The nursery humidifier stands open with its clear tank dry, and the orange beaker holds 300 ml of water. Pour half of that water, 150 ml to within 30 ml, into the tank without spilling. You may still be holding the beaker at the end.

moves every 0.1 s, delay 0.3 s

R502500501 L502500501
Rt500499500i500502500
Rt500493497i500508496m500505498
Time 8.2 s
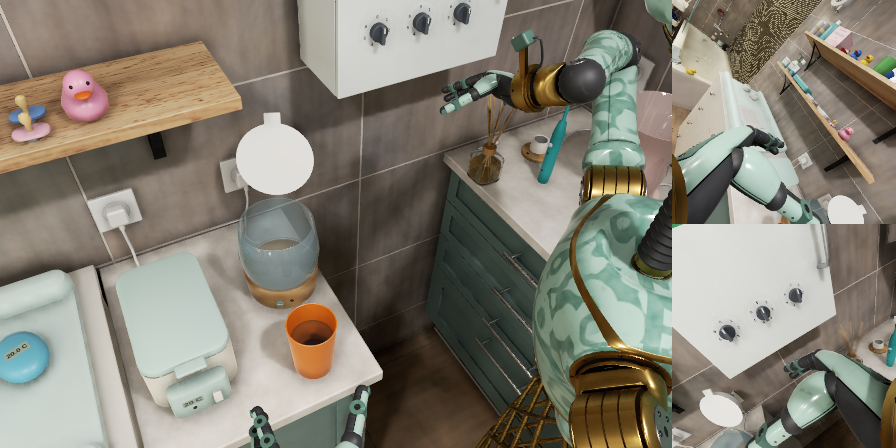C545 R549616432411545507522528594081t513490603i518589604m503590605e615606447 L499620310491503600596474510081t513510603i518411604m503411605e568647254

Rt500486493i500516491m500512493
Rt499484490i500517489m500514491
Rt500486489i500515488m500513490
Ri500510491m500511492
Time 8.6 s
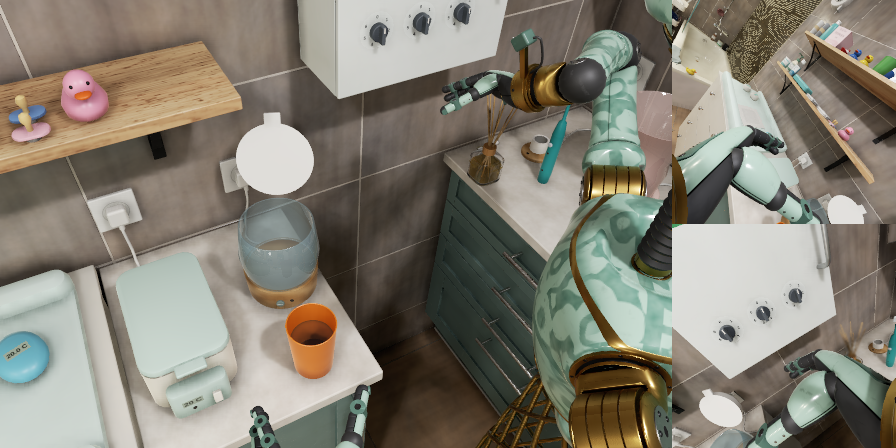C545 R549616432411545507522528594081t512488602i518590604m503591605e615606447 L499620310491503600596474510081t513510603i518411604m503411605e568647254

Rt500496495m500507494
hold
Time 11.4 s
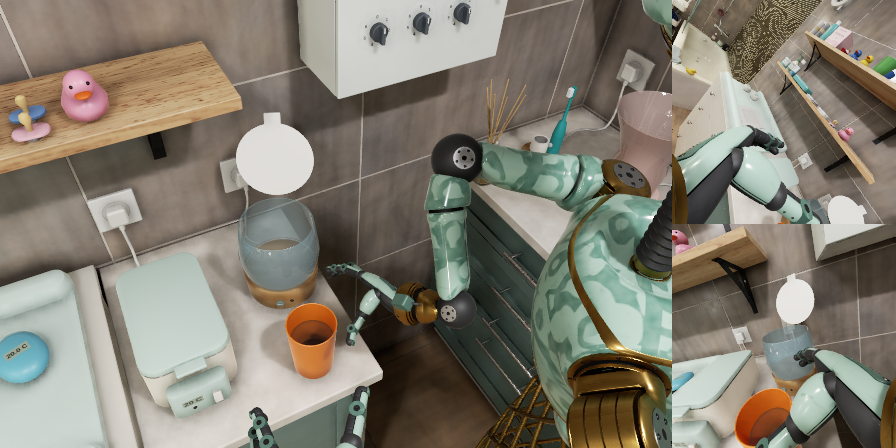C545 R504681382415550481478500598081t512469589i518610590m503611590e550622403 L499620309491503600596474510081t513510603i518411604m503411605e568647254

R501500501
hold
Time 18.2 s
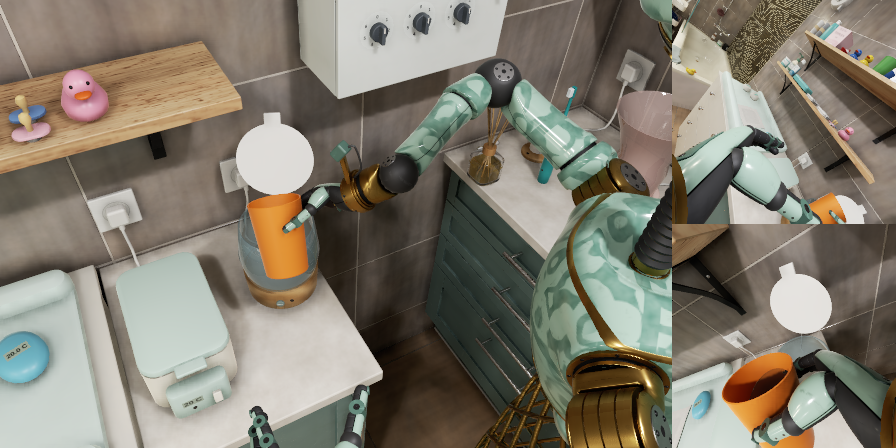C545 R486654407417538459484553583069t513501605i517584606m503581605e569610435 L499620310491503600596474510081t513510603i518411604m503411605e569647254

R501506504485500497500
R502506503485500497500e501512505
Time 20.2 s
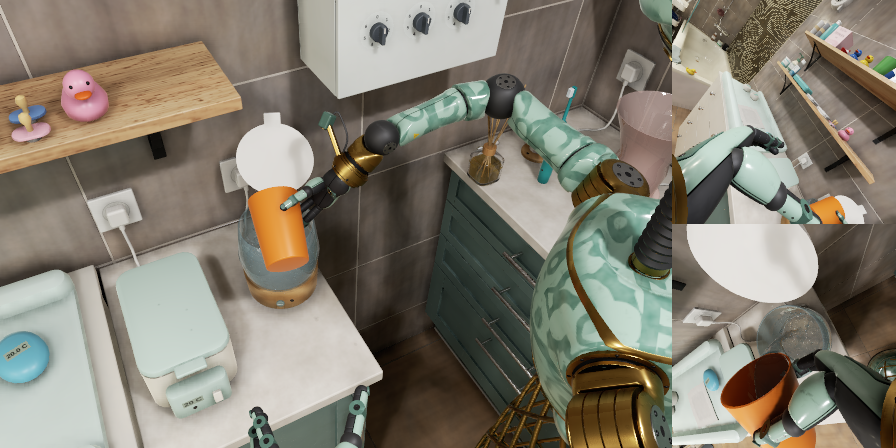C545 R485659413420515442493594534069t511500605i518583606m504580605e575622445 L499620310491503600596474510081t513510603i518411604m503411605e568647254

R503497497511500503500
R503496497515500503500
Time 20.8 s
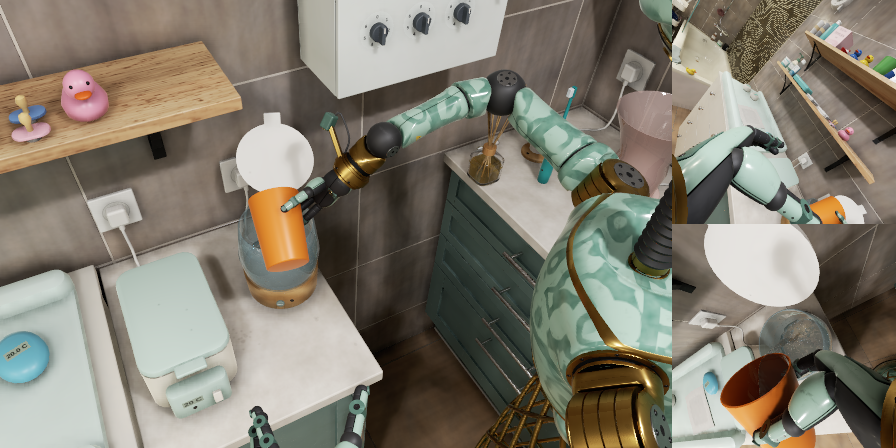C545 R485658413419520444491589545069t511500605i518583606m504580606e575619444 L499620310491503600596474510081t513510603i518411604m503411605e568647254

R503493496517500504500
R504494490517500504500
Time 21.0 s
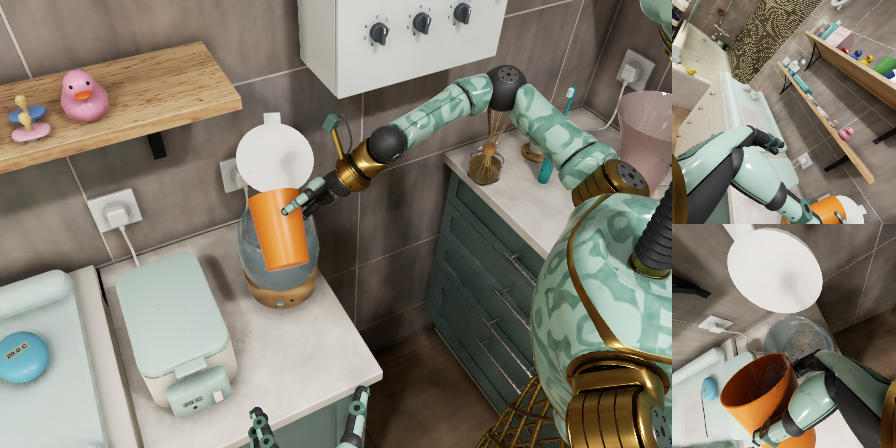C545 R485657412419524446489584553069t511500605i518583606m504580606e574617442 L499620309491503600596474510081t513510603i518411604m503411605e568647254

R505497484518500503500
R506500479518500504500
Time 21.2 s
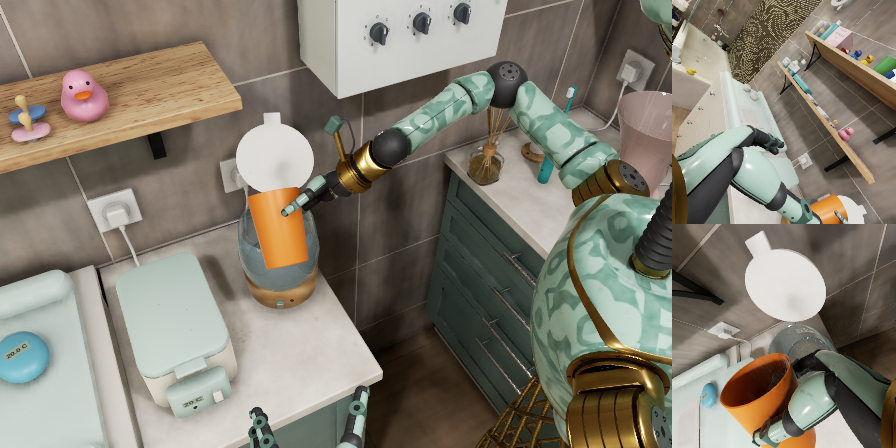C545 R485655412418529451486573567069t511500605i518583606m504580606e573614441 L499620309491503600596474510081t513510603i518411604m503411605e568647254

R507502476517500504500
R508504474517500504500
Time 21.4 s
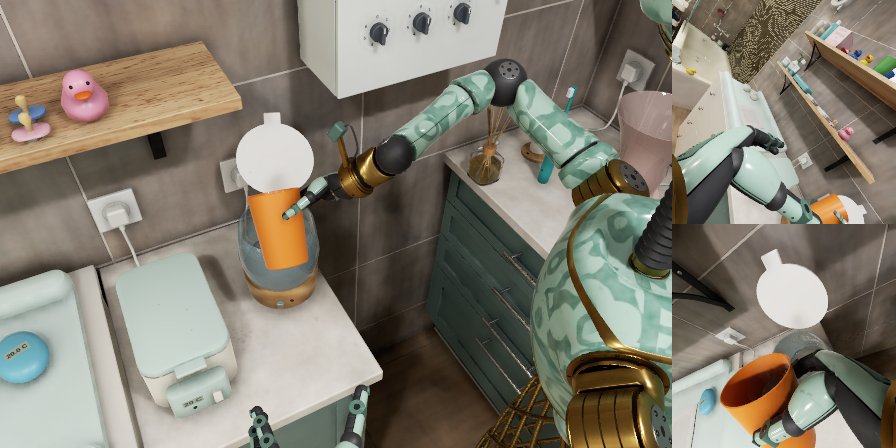C545 R486654410417533455485563576069t511500605i518583606m504580606e571612438 L499620310491503600596474510081t513510603i518411604m503411605e568647254

R508505473517500504500
R508507474517500503500
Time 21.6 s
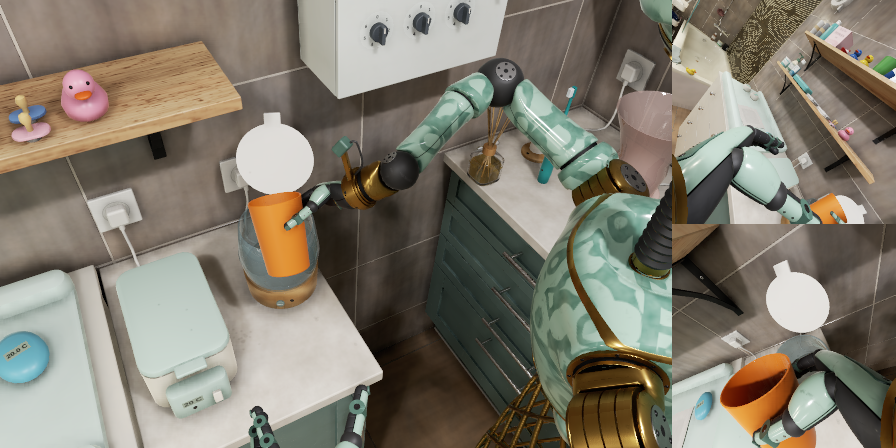C545 R486654406416537460483551584069t511500605i518583606m504580606e568610434 L499620310491503600596474510081t513510603i518411604m503411605e568647254

R507507478516500503500
R504506488515499503500
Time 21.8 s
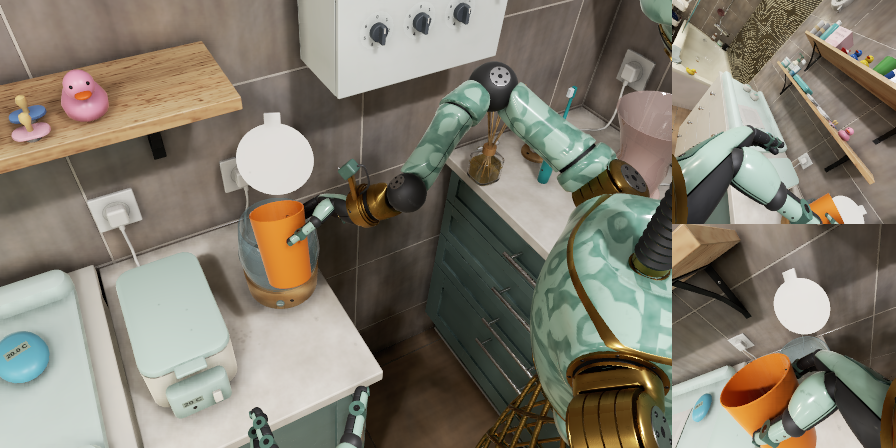C545 R487655401415539464482543589069t511500605i518583606m504580606e564609429 L499620309491503600596474510081t513510603i518411604m503411605e568647254

R503505498513499503500
R502503503510500503500
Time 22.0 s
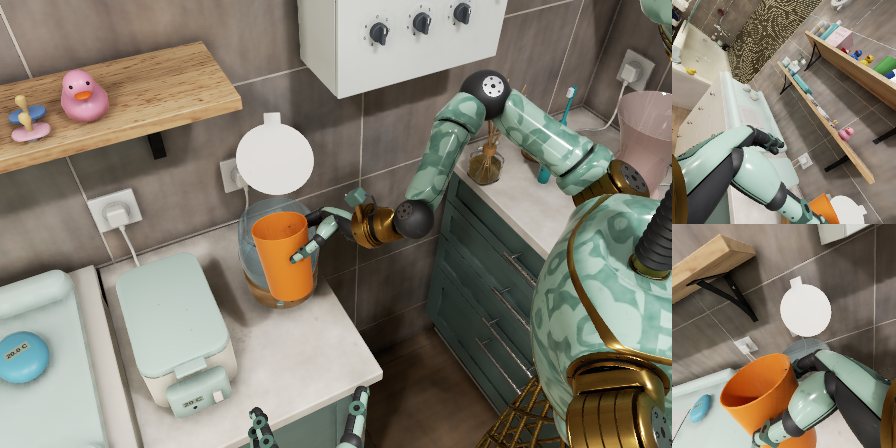C545 R489657394414542471481526595069t511500605i518582606m504580606e560609422 L499620309491503600596474510081t513510603i518411604m503411605e568647254

R502502503507500502500
hold
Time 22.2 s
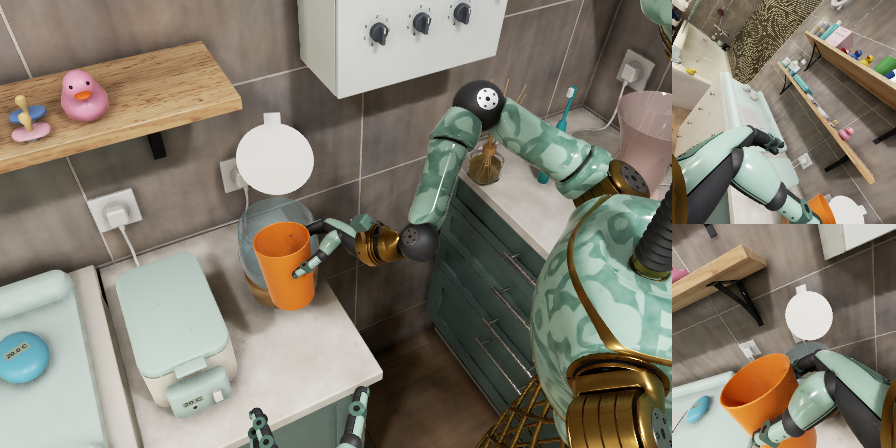C545 R489658391413543476480515597069t511500605i518582606m504579606e557609417 L499620309491503600596474510081t513510603i518411604m503411605e568647254

R502500501501500500500
hold
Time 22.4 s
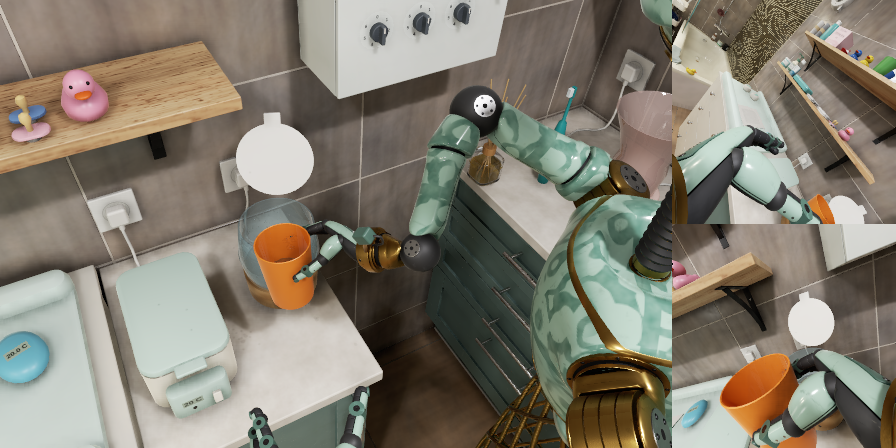C545 R489659391412543479480506598069t511500605i518582606m504579606e556610415 L499620309491503600596474510081t513510603i518411604m503411605e568647254

hold
hold
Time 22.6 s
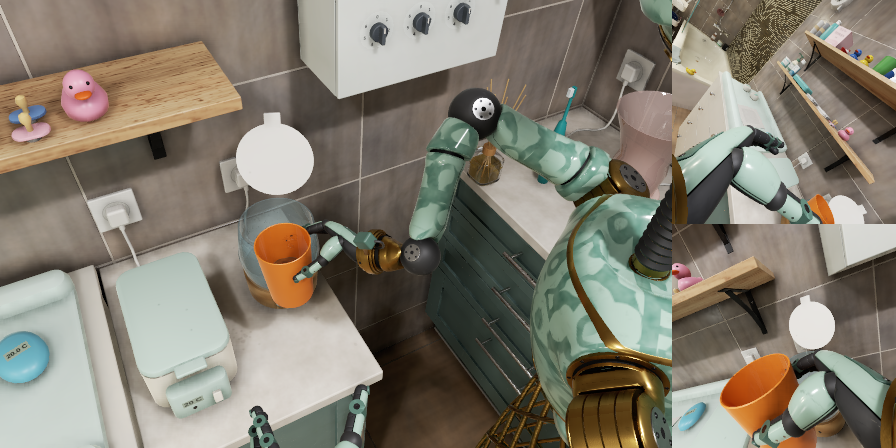C545 R489659391412543480480503598069t511500605i518582606m504579606e556610414 L499620310491503600596474510081t513510603i518411604m503411605e568647254

hold
hold
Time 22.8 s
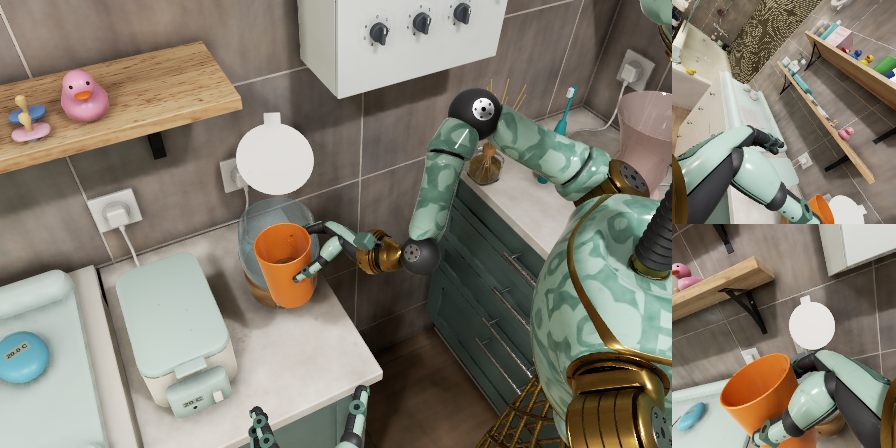C545 R489660391412543481480503598069t511500605i518582606m504579606e556610414 L499620310491503600596474510081t513510603i518411604m503411605e568647254

hold
hold
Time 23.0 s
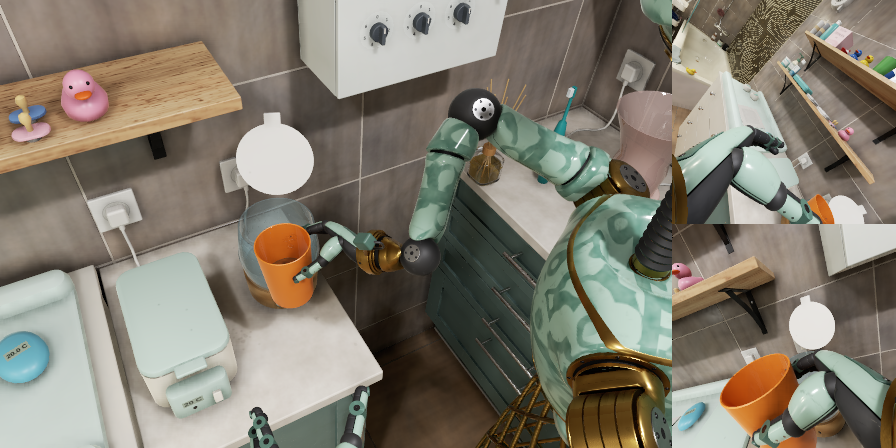C545 R489660391412543481480503598069t511500605i518582606m504579606e556610414 L499620309491503600596474510081t513510603i518411604m503411605e568647254

R502499501
hold
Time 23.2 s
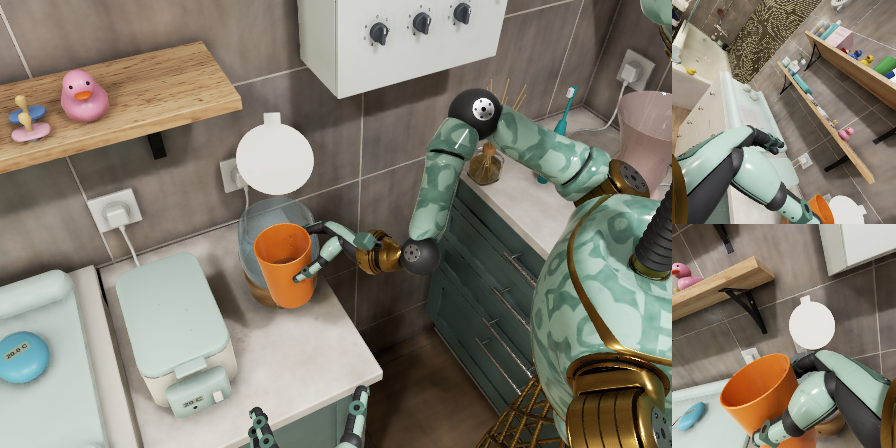C545 R489660391412543481480503598069t511500605i518582606m504579606e556610414 L499620310491503600596474510081t513510603i518411604m503411605e568647254

hold
hold
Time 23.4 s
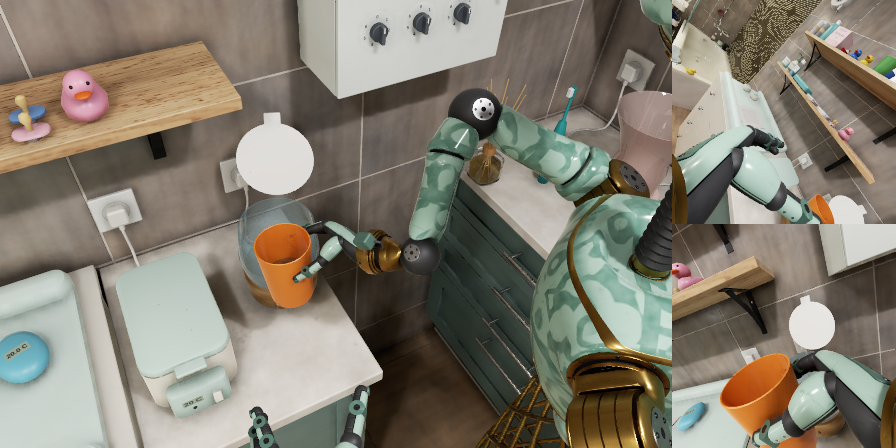C545 R489660391412543481480503598069t511500605i518582606m504579606e556610414 L499620310491503600596474510081t513510603i518411604m503411605e568647254

hold
hold
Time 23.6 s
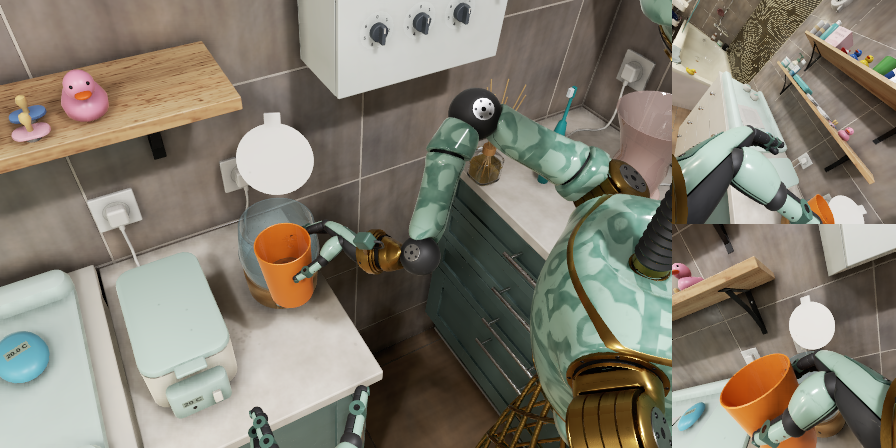C545 R489659391412543481480503598069t511499605i518582606m504579606e556610414 L499620310491503600596474510081t513510603i518411604m503411605e568647254

hold
hold
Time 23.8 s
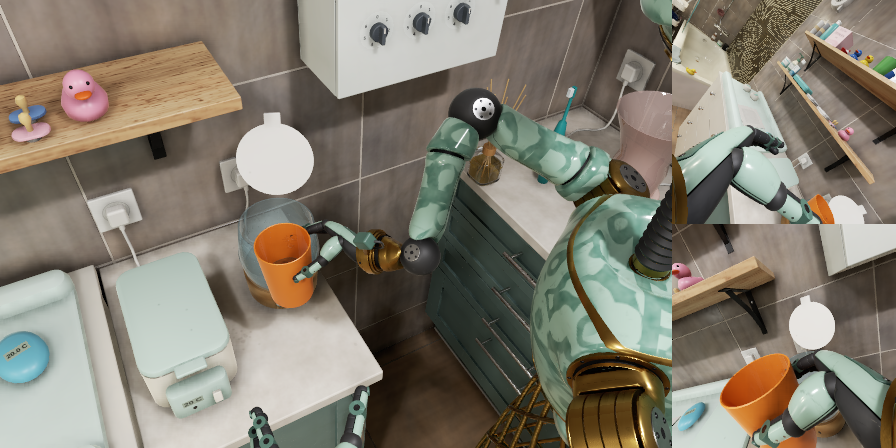C545 R489659391412543481480503598069t511499605i518582606m504579606e556610414 L499620310491503600596474510081t513510603i518411604m503411605e568647254

Rt501521500m500493499
hold
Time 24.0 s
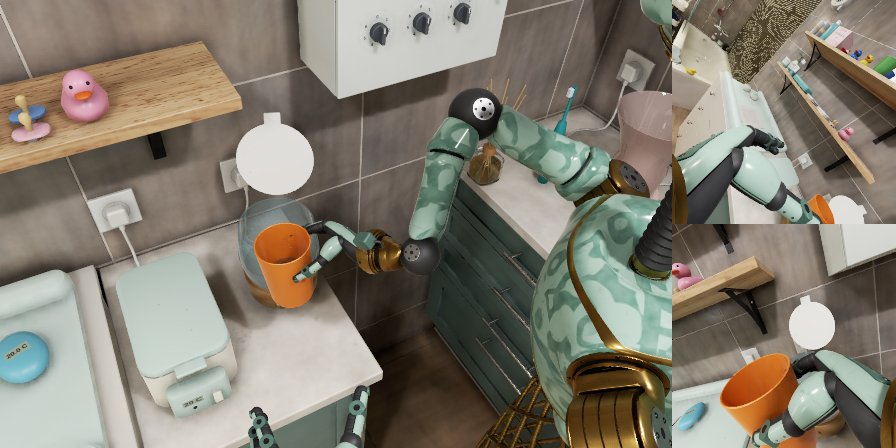C545 R489659391412543481480503598069t511500605i518582606m504579606e556610414 L499620310491503600596474510081t513510603i518411604m503411605e568647254

hold
hold
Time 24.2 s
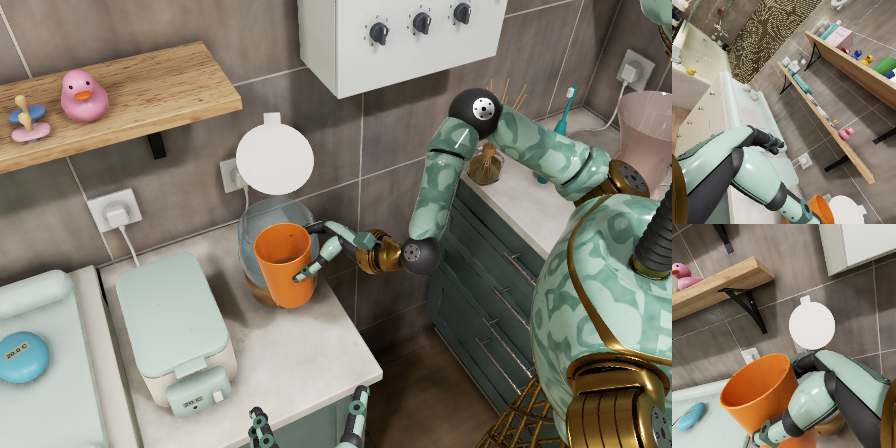C545 R489659391412543481480503598069t511500605i518582606m504579606e556610414 L499620310491503600596474510081t513510603i518411604m503411605e568647254

hold
hold
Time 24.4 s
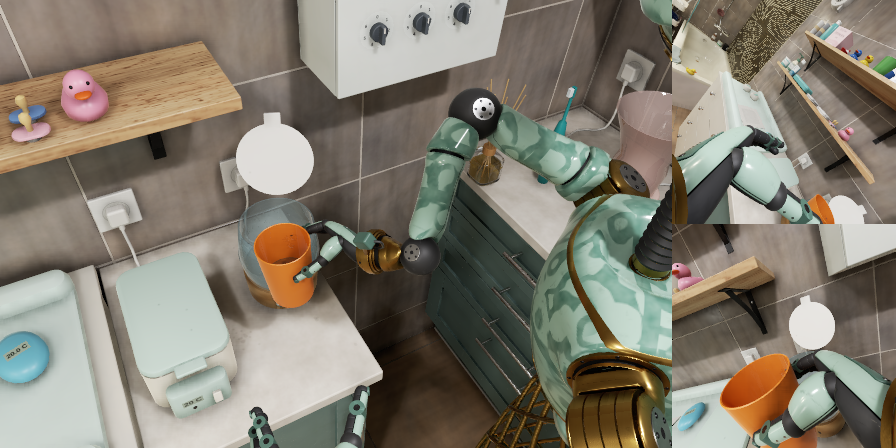C545 R489659391412543481480503598069t510499605i518582606m503579605e556610414 L499620310491503600596474510081t513510603i518411604m503411605e568647254

hold
Rt504521500
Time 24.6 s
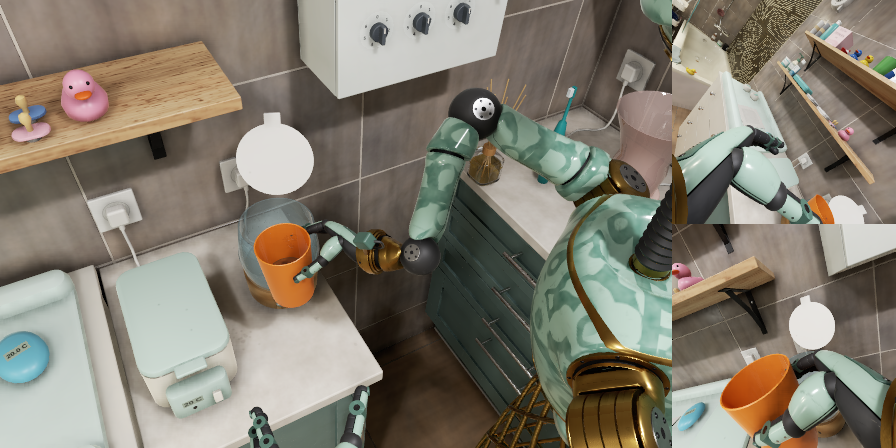C545 R489659391412543481480503598069t510499605i518582606m503579605e556610414 L499620310491503600596474510081t513510603i518411604m503411605e568647254

hold
hold
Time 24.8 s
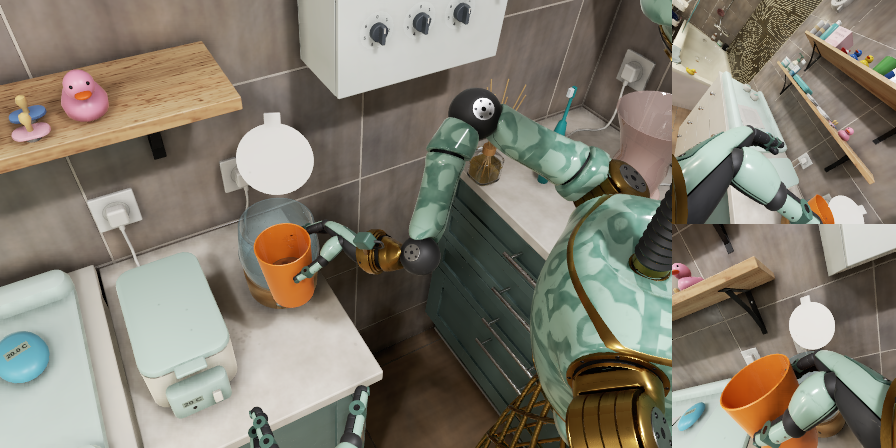C545 R489659391412543481480503598069t510499605i518582606m503579605e556610414 L499620310491503600596474510081t513510603i518411604m503411605e568647254

hold
hold
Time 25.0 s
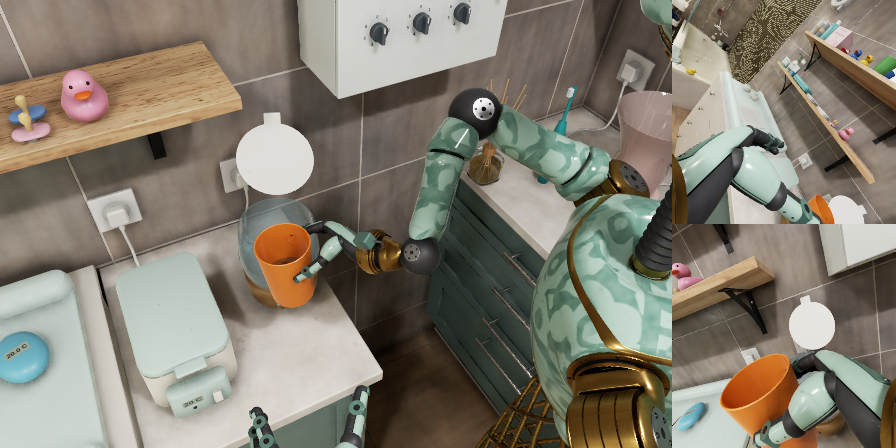C545 R489659391412543481480503598069t510499605i518582606m503579605e556610414 L499620310491503600596474510081t513510603i518411604m503411605e568647254

hold
hold
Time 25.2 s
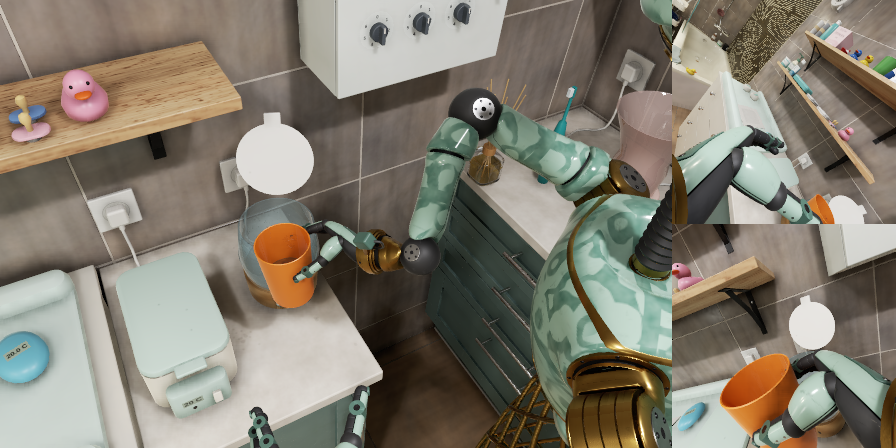C545 R489659391412543481480503598069t511499605i518582606m503579605e556610414 L499620310491503600596474510081t513510603i518411604m503411605e568647254

hold
hold
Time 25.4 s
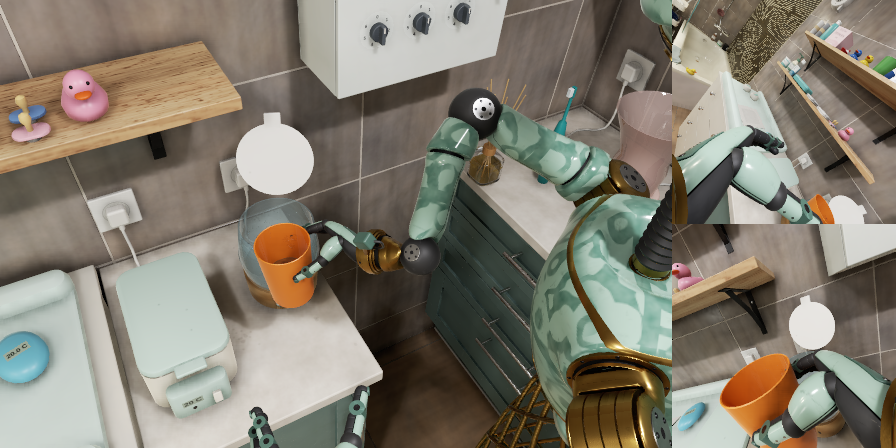C545 R489659391412543481480503598069t511499605i518582606m503579605e556610414 L499620310491503600596474510081t513510603i518411604m503411605e568647254

hold
hold
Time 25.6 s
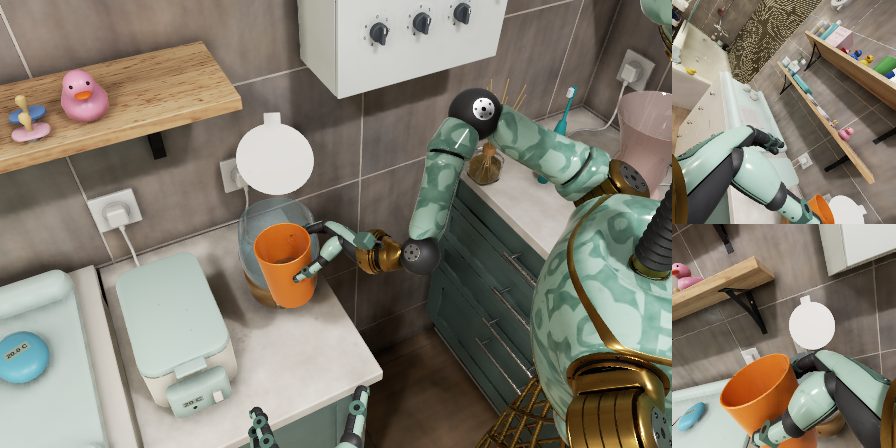C545 R489659391412543481480503598069t511499605i518582606m503579605e556610414 L499620310491503600596474510081t513510603i518411604m503411605e568647254

hold
Rt501522500i499491501
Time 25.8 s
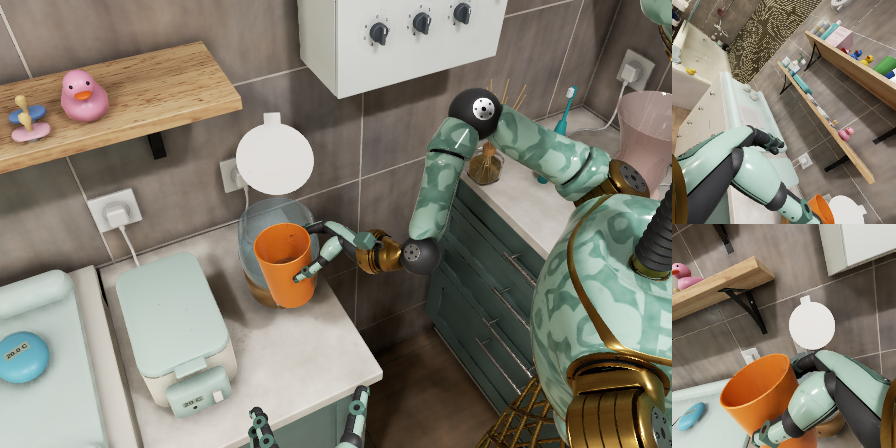C545 R489659391412543481480503598069t511499605i518582606m503579605e556610414 L499620310491503600596474510081t513510603i518411604m503411605e568647254

hold
hold
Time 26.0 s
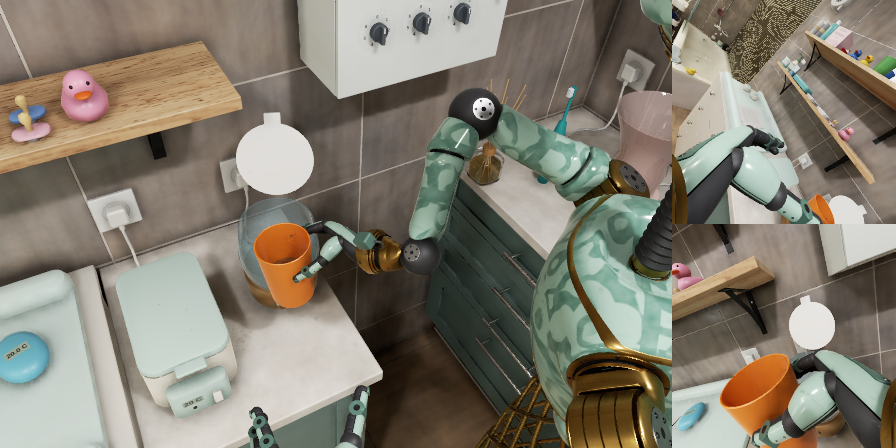C545 R489659391412543481480503598069t511499605i518582606m503579605e556610414 L499620310491503600596474510081t513510603i518411604m503411605e568647254

hold
hold
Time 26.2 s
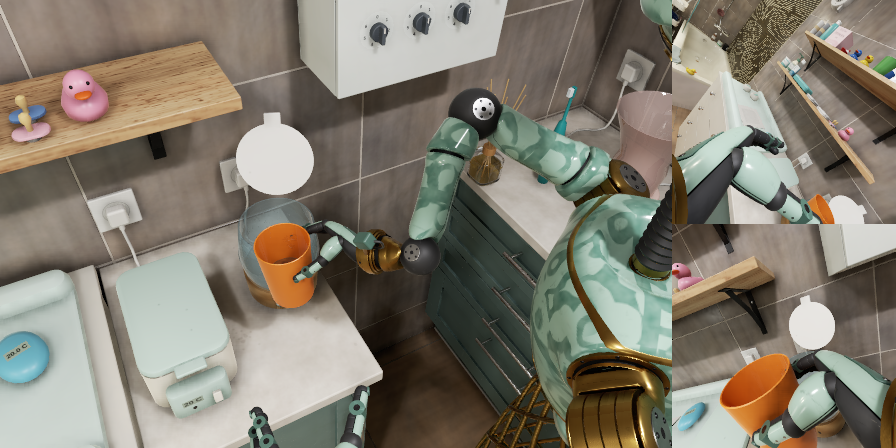C545 R489659391412543481480503598069t511499605i518582606m503579605e556610414 L499620310491503600596474510081t513510603i518411604m503411605e568647254

hold
hold
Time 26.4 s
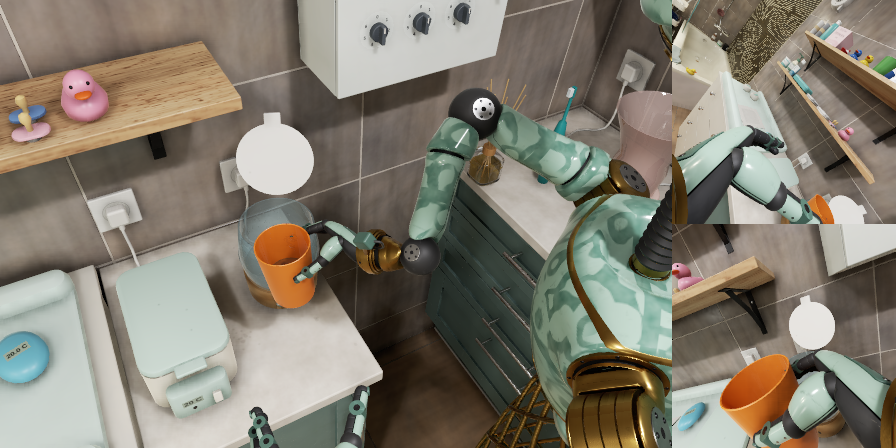C545 R489659391412543481480503598069t510499605i517582606m503579605e556610414 L499620310491503600596474510081t513510603i518411604m503411605e568647254

hold
Rt504522500
